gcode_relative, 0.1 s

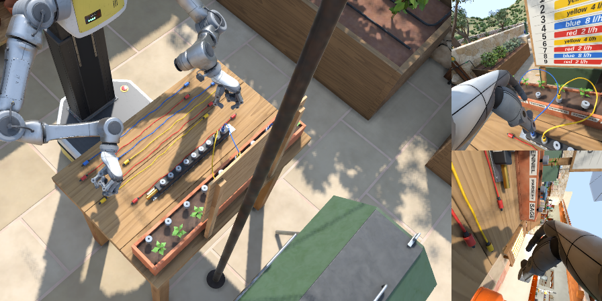R 577 -422 105, 0 -82 -57, 100 0 0, 11, tips 17 32 122, 18 70 123, 7 47 80, -11 43 72. L 695 103 245, 28 -26 -92, -77 -63 -5, 14, tips 16 -29 122, 18 -72 124, 7 -47 80, -11 -44 71. Base. Camera 1229 -707 1708, -25 41 -88, 72 68 11

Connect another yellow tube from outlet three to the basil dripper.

T1 G91 G1 X0.1 Y-0.9 Z-1.6 A0.0 B0.0 C0.0 S10.9
T2 G91 G1 X-16.4 Y0.6 Z2.4 A2.7 B1.0 C-1.1 S14.3
